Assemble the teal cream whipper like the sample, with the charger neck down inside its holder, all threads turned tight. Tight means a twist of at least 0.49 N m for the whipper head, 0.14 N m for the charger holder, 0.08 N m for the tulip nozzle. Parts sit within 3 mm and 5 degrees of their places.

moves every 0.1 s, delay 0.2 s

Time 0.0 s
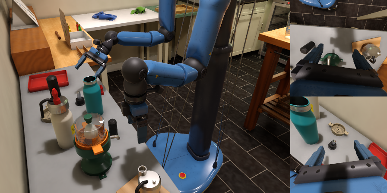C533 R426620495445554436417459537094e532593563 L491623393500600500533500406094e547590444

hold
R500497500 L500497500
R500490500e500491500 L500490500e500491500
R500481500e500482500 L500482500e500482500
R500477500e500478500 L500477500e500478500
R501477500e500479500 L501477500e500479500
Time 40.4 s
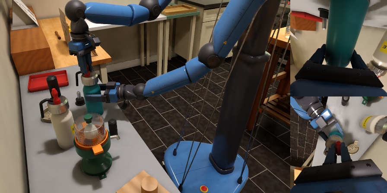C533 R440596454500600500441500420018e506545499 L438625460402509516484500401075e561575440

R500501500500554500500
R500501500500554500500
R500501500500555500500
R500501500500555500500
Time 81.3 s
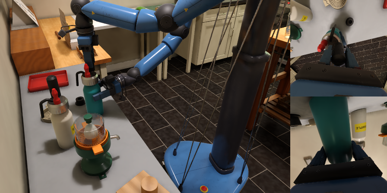C533 R438625457416509446554500416075e544577526 L442594467500600500499500600041e520543450

hold
L500499500500478500500
L500499500500455500500
L500499500500448500500
L501500500500448500500
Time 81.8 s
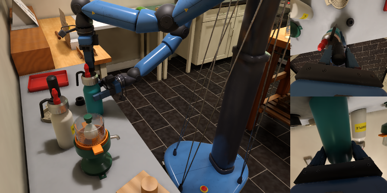C533 R438625457416509446554500416075e544577526 L442594467500600500486500599041e520543450

L501500500500447500500
L501500500500448500500
L500499501500448500500
L500499501500447500500
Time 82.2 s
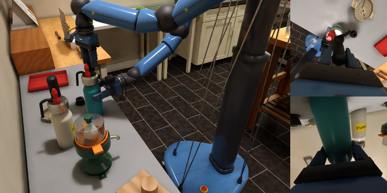C533 R438625457416509446554500416075e544577526 L442594467500600500419500559041e520543450

L500499500500447500500
L501500500500448500500
L501500500500448500500
L501499500500447500500
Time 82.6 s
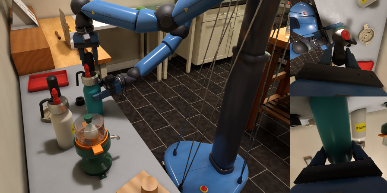C533 R438625457416509446554500416075e544577526 L442594467500600500401500483041e520543450

L500499500500447500500
L500499500500448500500
L501499500500448500500
L501500500501447500500
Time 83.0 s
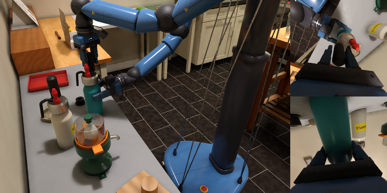C533 R438625457416509446554500416075e544577526 L442594467500600500444500417041e520543450

L501500500501447500500
L500499500500448500500
L500499500500448500500
L500499500500447500500
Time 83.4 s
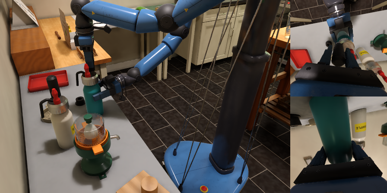C533 R438625457416509446554500416075e544577526 L442594467500600500521500402041e520543450

L501500500500447500500
L501499500500451500500
L501499500500470500500
hold
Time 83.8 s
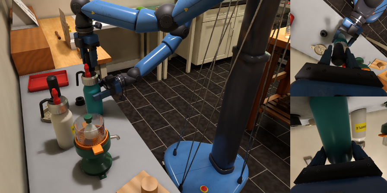C533 R438625457416509446554500416075e544577526 L442594467500600500585500447041e520543450

hold
L500500501500500500460
hold
hold
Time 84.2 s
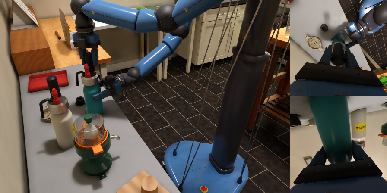C533 R438625457416509446554500416075e544577526 L442594467500600500596500471041e520543450

hold
hold
hold
L501499500500504500500
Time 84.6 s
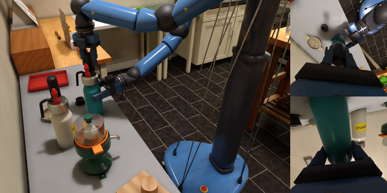C533 R438625457416509446554500416075e544577526 L442594467500600500596500471033e520543450

L501499500500522500500
L501500500500541500500
L501500500500550500500
L501500500500552500500
L500500500500552500500
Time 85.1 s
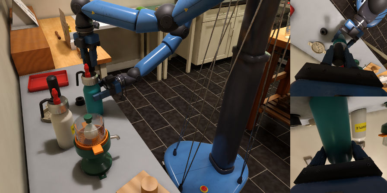C533 R438625457416509446554500416075e544577526 L442594467500600500581500442033e520543450

L500500500500551500500
L500499500500552500500
L500499500500552500500
L501500500500552500500
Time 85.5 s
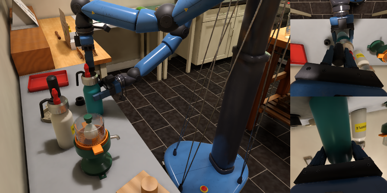C533 R438625457416509446554500416075e544577526 L442594467500600500516500401033e520543450

L501500501500552500500
L501500501500552500500
L500499501500552500500
L500499501500552500500
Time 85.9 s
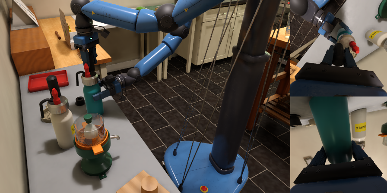C533 R438625457416509446554500416075e544577526 L442594467500600500441500419033e520543450

L501499501500552500500
L501499501500552500500
L501500501500551500500
R500499499 L501500501500551500500
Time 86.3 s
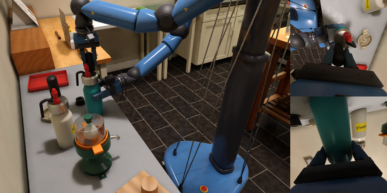C533 R438625457416509446554500416075e545577526 L442594467500600500401500485033e520543450

L501500501500552500500
L501500501500552500500
L501500501500552500500
L501500500500552500500
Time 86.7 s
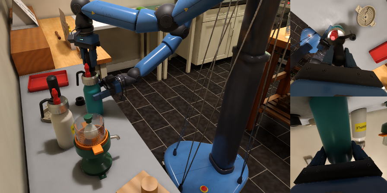C533 R438625457416509446554500416075e544577526 L442594467500600500420500560033e520543450

L501500500500549500510
L501500500500533500508
L501500501500516500500
L501500501500506500500
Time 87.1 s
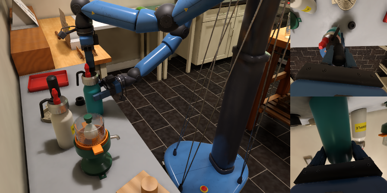C533 R438625457416509446554500416075e544577526 L442594467500600500484500599033e520543450

L501499500
hold
hold
hold
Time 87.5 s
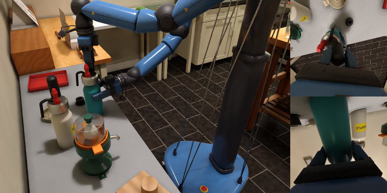C533 R438625457416510446554500416075e544577526 L442595467500600500499500600041e520543450

hold
L500499500500478500500
L500499500500456500500
L501500500500448500500
L501500500500447500500
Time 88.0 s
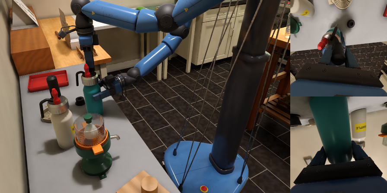C533 R438625457416509446554500416075e544577526 L442594467500600500476500597041e520543450

L501500500500448500500
L500499500500448500500
L500499500500447500500
L500499500500447500500
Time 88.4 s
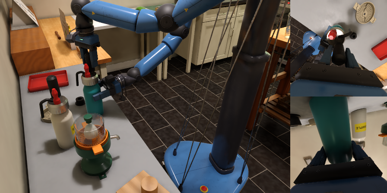C533 R438625457416509446554500416075e544577526 L442595467500600500414500551041e520543450

L501500500500448500500
L501500500500448500500
L501500500500448500500
L500499500501447500500
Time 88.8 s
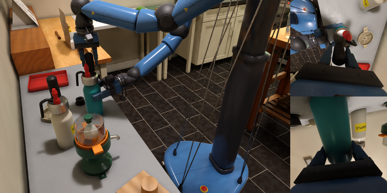C533 R438625457416509446554500416075e544577526 L442595467500600500404500473041e520543450

L500499500501447500500
L501499500500448500500
L501500500500448500500
L501500500500447500500
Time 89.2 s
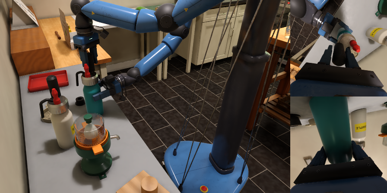C533 R438625457416510446554500416075e544577526 L442594467500600500452500412041e520543450

L500499500500447500500
L500499500500448500500
L500499500501448500500
L501500500501448500500
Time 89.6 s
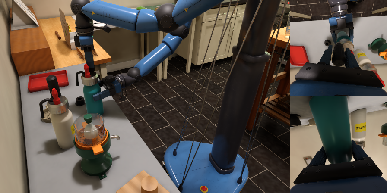C533 R438625457416509446554500416075e544577526 L442594467500600500530500405041e520543450

L501500500500447500500
L501500500500451500500
L500499500500470500500
L500499500500490500500
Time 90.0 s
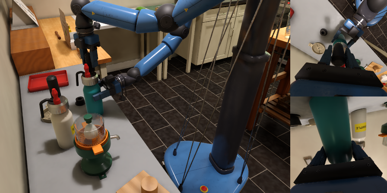C533 R438625457416509446554500416075e544577526 L442595467500600500589500455041e520543450

hold
L501500500500500500460
hold
hold
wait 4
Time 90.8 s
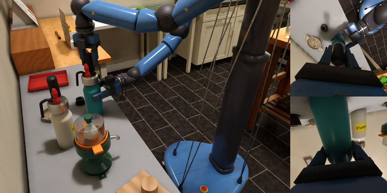C533 R438625457416509446554500416075e544577526 L442595467500600500596500471041e520543450

hold
hold
hold
L501499500500504500500
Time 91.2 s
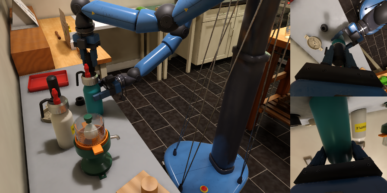C533 R438625457416509446554500416075e544577526 L442595467500600500596500471033e520543450

L501499500500522500500
L501499500500541500500
L500499500500550500500
L500500500500552500500
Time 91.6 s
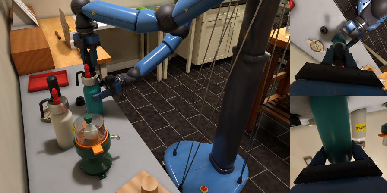C533 R438625457416509446554500416075e544577526 L442595467500600500586500450032e520543450

L500499500500552500500
L501499500500551500500
L501499500500552500500
L501499501500552500500
